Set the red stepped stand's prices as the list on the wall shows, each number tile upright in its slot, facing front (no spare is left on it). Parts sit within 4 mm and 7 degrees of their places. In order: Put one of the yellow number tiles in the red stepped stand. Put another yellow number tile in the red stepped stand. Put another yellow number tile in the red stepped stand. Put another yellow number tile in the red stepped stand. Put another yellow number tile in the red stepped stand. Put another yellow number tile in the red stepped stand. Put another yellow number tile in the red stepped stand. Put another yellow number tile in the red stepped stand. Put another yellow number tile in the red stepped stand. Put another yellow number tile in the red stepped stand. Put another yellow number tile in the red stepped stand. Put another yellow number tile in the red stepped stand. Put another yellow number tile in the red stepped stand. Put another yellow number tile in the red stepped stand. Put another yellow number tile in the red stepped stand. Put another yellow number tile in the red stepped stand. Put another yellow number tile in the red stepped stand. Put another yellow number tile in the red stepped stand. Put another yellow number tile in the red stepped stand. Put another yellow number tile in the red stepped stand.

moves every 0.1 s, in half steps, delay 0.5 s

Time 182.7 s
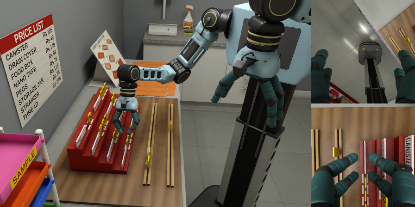C531 R479650445497592461400500506016t519484631i519516631m481516631r481484631e531616521 L552570368500600500427500568112t519566631i519434631m481434631r481566631e628527379

R517546493
hold
hold
hold
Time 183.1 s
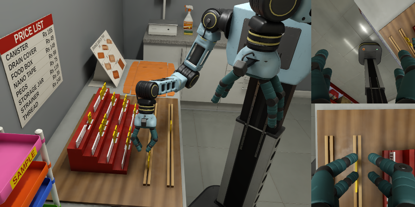C531 R496662435498592461400500506016t519484631i519516631m481516631r481484631e541621518 L553570368500600500427500568112t519566631i519434631m481434631r481566631e628527379

hold
hold
hold
R499500503
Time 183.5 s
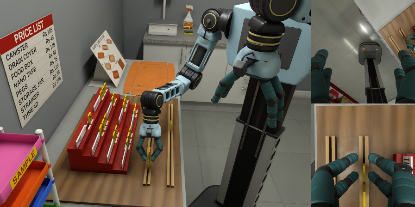C531 R500669433498592461400500505016t519484631i519516631m481516631r481484631e545622517 L552570368500600500427500568112t519566631i519434631m481434631r481566631e628527379

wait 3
R501498502
hold
hold
R501516502t500506500i500495500m500496500r500504500
